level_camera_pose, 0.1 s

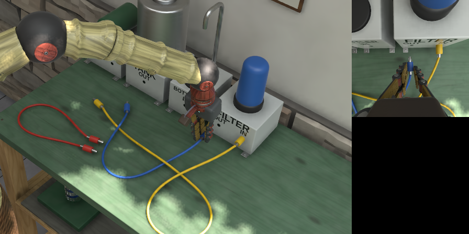R 157 1162 1094, 11 98 18, 81 1 -59, 17. Camera 1229, 5 71 71, 100 -7 0
R539791523511598518581501441017

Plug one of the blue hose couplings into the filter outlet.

R542791525512598518580501440000
